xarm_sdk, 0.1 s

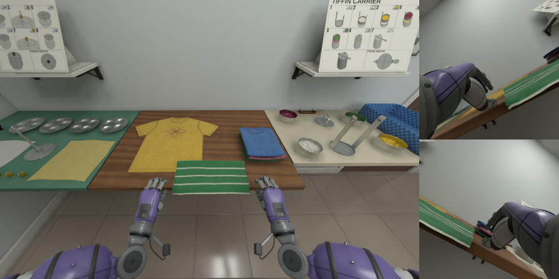R 442 -186 837, 83 8 -56, 56 0 83, 23, tips 15 28 124, 21 66 126, 4 66 125, -13 66 122. L 440 175 834, 83 -7 -55, -55 -1 -83, 23, tips 15 -28 124, 21 -66 125, 4 -66 125, -13 -67 122. Base. Head 0 42. Camera 166 0 1331, 74 0 -67, 0 -100 0
right.set_servo_cartesian([441.9, -186.0, 837.2, 123.9, -2.4, 94.0])
right.set_gripper_position(205)
right.move_thumb(15.1, 27.8, 124.3)
right.move_index(20.9, 65.8, 125.5)
right.move_middle(3.8, 66.1, 125.2)
right.move_ring(-12.7, 66.3, 121.8)
left.set_servo_cartesian([440.2, 175.1, 833.6, -123.6, -2.8, -93.2])
left.set_gripper_position(204)
left.move_thumb(14.9, -27.6, 124.1)
left.move_index(20.9, -65.5, 125.4)
left.move_middle(3.8, -65.8, 125.2)
left.move_ring(-12.6, -66.6, 121.7)
base.move(0.0, 0.0, 0.0)
head.move(0.1, 42.1)

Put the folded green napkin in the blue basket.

right.set_servo_cartesian([442.5, -188.6, 863.4, 131.9, -1.3, 92.2])
right.set_gripper_position(210)
right.move_thumb(15.3, 27.4, 124.3)
right.move_index(20.9, 66.1, 125.5)
right.move_middle(3.9, 66.4, 125.2)
right.move_ring(-12.7, 66.5, 121.8)
left.set_servo_cartesian([443.8, 183.5, 850.7, -131.6, -2.1, -91.9])
left.set_gripper_position(209)
left.move_thumb(15.1, -27.3, 124.1)
left.move_index(20.9, -65.9, 125.5)
left.move_middle(3.8, -66.1, 125.2)
left.move_ring(-12.6, -66.9, 121.7)
base.move(-0.1, 0.1, 0.0)
